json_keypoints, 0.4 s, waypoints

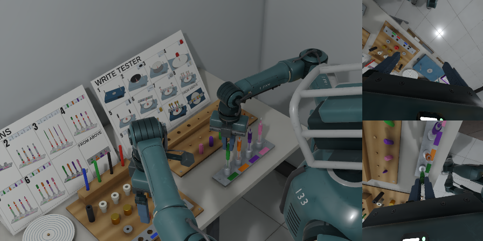R 360 -314 987, 0 0 -100, -100 3 0, 10. L 452 110 1203, 0 0 -100, 0 100 0, 110. Base. Camera 144 819 2134, 23 -71 -67, -96 -27 -4
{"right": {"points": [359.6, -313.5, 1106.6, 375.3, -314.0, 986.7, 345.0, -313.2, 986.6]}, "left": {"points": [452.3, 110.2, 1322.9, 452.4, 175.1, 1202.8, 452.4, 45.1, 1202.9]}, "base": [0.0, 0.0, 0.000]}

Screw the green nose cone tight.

{"right": {"points": [360.7, -313.8, 1105.6, 372.5, -320.2, 985.6, 348.6, -306.9, 985.7]}, "left": {"points": [452.7, 110.4, 1323.1, 452.6, 175.3, 1203.1, 452.7, 45.3, 1203.2]}}
